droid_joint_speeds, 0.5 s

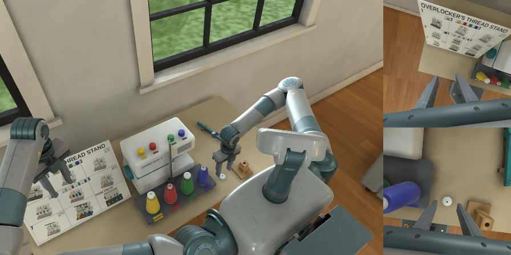R joints 89 42 -114 132 -108 73 -86, 424 -181 56, 0 0 -100, 0 -100 0, 55. L joints 132 71 -108 105 -71 108 -121, 484 479 404, 0 0 -100, 41 -91 0, 48. Torso joints 670. Base. Camera -146 424 1204, 56 -40 -72, -56 -83 3

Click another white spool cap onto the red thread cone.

[-0.06, -0.01, -0.03, -0.04, -0.07, -0.03, -0.01, 0.57, 0.00, 0.00, 0.00, 0.00, 0.00, 0.00, 0.00, 0.62, 0.000, 0.000, 0.000, 0.000]
